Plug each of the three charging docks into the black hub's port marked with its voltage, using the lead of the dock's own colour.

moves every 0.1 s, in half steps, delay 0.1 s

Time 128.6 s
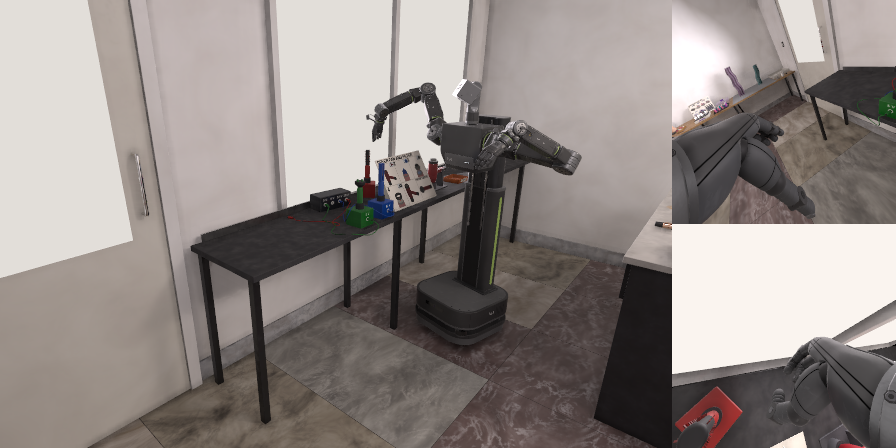C520 R557610901487596475495525597013t514521591i514557592m505537563r492533556l482533550e635538899 L654600686469594515576515564081t513510603i518411604m503410605r489410602l476412586e750602699

B534534513
B538538514
B539538514
B535534513
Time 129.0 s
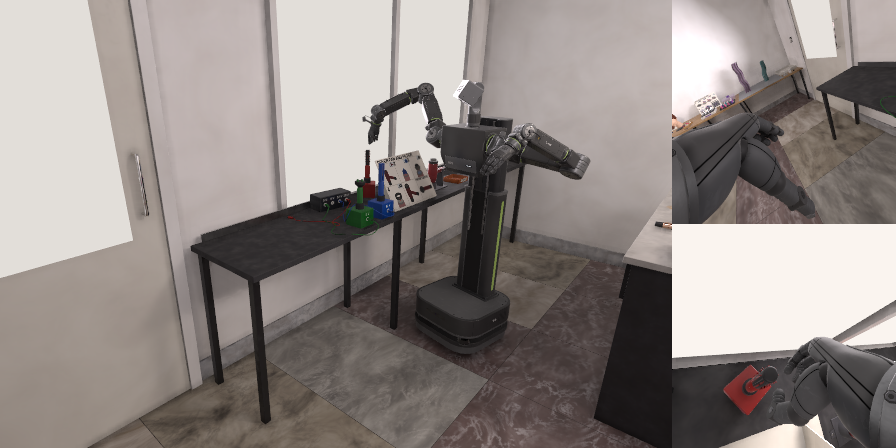C520 R548609871489596475491524597013t514521591i514557592m505537563r492533556l482533550e626538875 L654602660468594515573514567081t513510603i518411604m503410605r489410602l476412586e750602679

B527526510
B516516506
B507507502
B506502502
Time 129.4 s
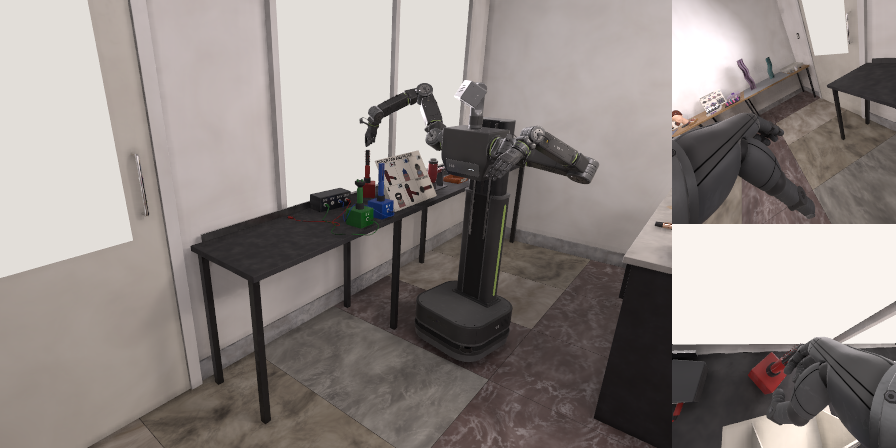C520 R545609857489596475489524596013t514521591i514557592m505537563r492533556l482533550e623538862 L655602649468594515572514568081t513510603i518411604m503410605r489410602l476412586e750602670

B513503504
B523506507
B532509509
B540512512
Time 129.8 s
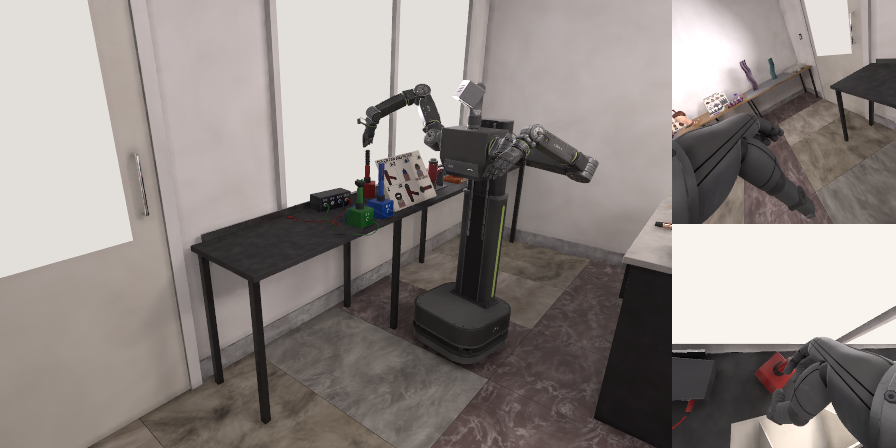C520 R537609848489596474487525596013t514521591i514557592m505537563r492533556l482533550e615538854 L652601642468594513570514570081t513510603i518411604m503410605r489410602l476412586e746602664

B546514514
B552515515
B556516516
B560518518
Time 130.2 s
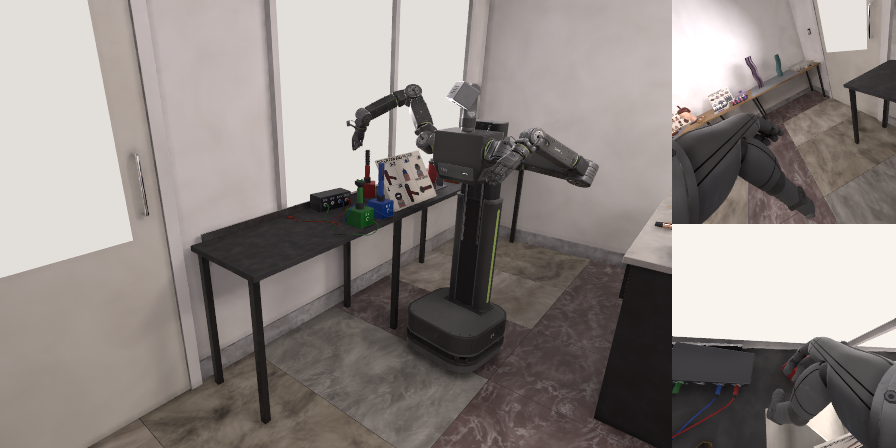C520 R520609823491596474483524595013t514521591i514557592m505537563r492533556l482533550e598538832 L644601622467594512567514573081t513510603i518411604m503410605r489410602l476412586e738602648

B562519519
B564519519
B564519518
B562518518
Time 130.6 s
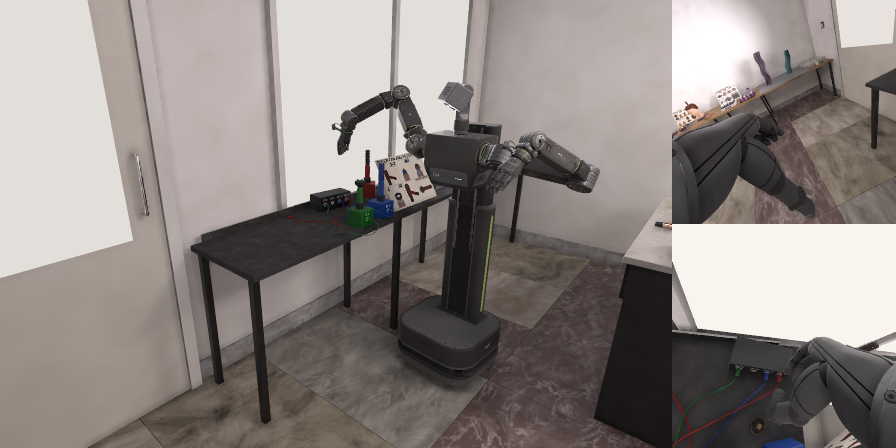C520 R501609789492596474477524594013t514521591i514557592m505537563r492533556l482533550e578538804 L636601596467594510563514577081t513510603i518411604m503410605r489410602l476412586e728602628

B559517518
B555516516
B550515514
B543513513
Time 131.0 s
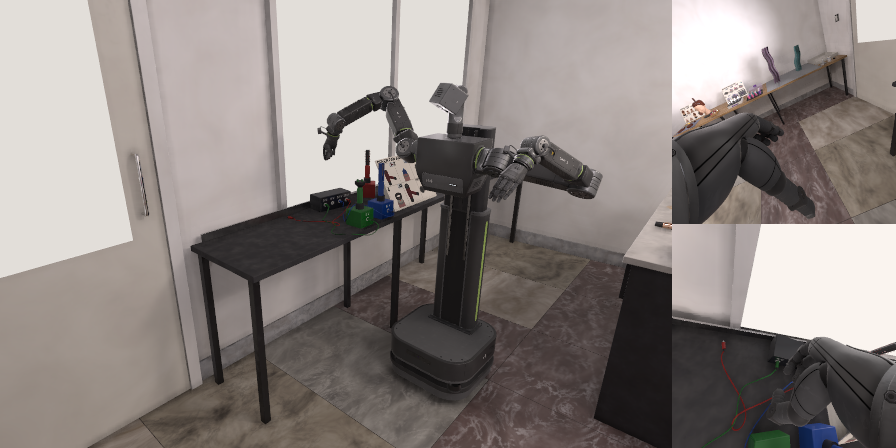C520 R485609760494596473473524593013t514521591i514557592m505537563r492533556l482533550e561538778 L629601573466594509559514580081t513510603i518411604m503410605r489410602l476412586e720602610

B536511511
B529508509
B521506506
B512503504
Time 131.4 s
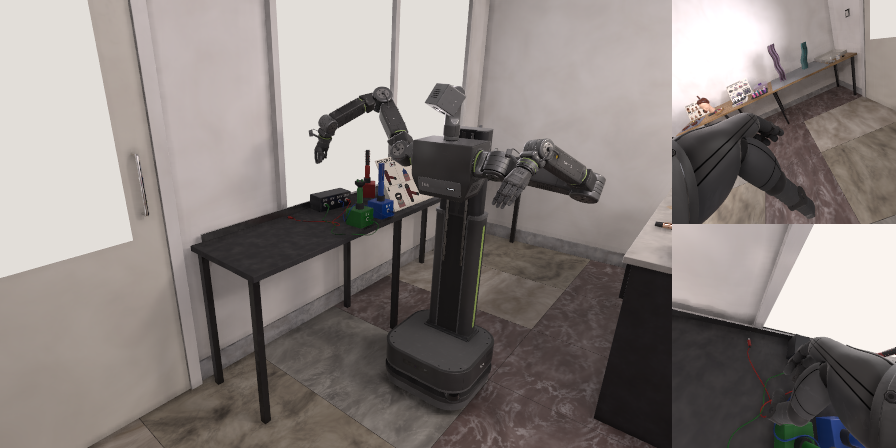C520 R477609743494596473470524592013t514521591i514557592m505537563r492533556l482533550e553538764 L627601561466594508557514581081t513510603i518411604m503410605r489410602l476412586e716602601

hold
hold
hold
hold
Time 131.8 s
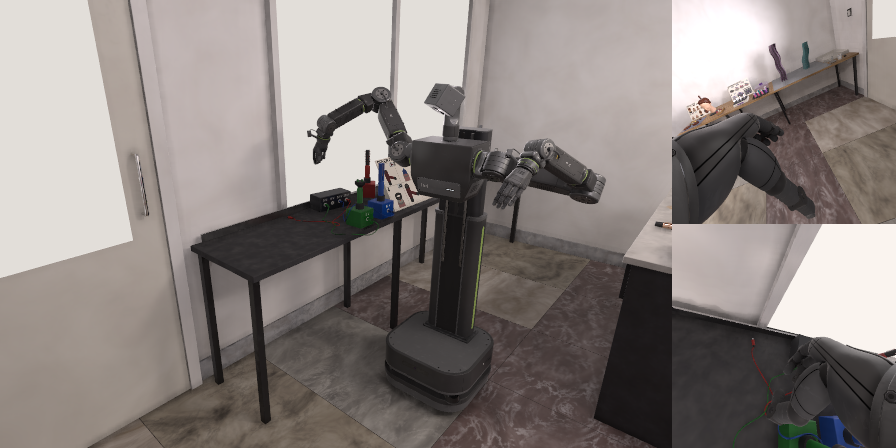C520 R477609743494596473470524592013t514521591i514557592m505537563r492533556l482533550e552538763 L627601561466594507556514581081t513510603i518411604m503410605r489410602l476412586e716602600

hold
hold
hold
hold
